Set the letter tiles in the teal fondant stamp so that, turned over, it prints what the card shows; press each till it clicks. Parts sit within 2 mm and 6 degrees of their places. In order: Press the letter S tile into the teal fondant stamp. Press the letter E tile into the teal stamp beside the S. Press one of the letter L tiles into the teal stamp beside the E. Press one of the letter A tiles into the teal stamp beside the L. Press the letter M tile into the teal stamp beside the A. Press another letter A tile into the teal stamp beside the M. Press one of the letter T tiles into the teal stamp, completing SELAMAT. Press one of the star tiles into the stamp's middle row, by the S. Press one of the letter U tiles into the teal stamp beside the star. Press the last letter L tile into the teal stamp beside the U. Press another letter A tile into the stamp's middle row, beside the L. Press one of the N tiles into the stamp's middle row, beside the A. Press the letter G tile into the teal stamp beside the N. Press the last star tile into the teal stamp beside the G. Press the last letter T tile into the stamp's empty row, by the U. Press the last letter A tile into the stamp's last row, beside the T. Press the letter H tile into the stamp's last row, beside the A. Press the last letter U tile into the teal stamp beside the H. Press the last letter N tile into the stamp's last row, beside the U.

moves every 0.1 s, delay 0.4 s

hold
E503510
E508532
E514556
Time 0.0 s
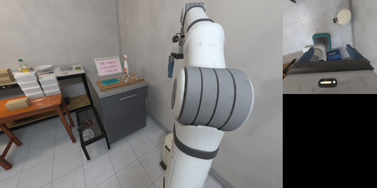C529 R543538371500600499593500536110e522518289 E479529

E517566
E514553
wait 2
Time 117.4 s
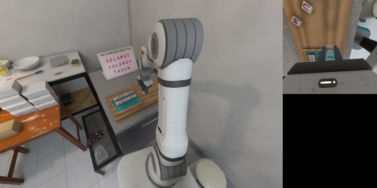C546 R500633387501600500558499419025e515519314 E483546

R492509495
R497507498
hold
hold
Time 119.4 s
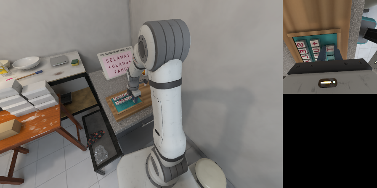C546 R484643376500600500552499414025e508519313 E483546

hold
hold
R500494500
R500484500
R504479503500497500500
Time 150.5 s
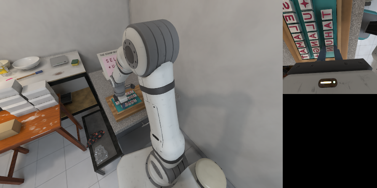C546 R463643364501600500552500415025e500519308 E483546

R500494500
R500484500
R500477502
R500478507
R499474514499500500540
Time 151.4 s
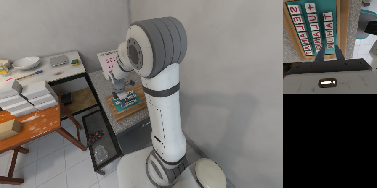C546 R463636365500600500552500415034e503517305 E483546

R499476515
R500487508
R500495503
hold
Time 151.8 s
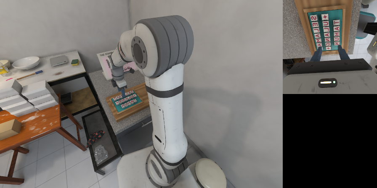C546 R462619375500600499552499415058e505517304 E483546

hold
hold
hold
hold
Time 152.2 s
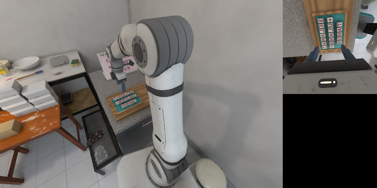C546 R462612380500600499552499415076e505517305 E483546

hold
hold
hold
hold
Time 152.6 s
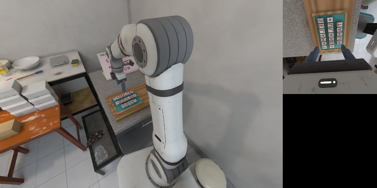C546 R462612380500600499552499415076e505517305 E483546

hold
hold
hold
hold
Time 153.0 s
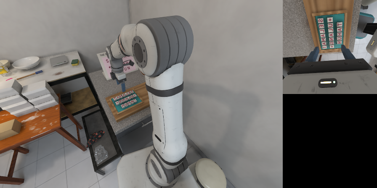C546 R462612380500600499552499415076e505517305 E483546

done
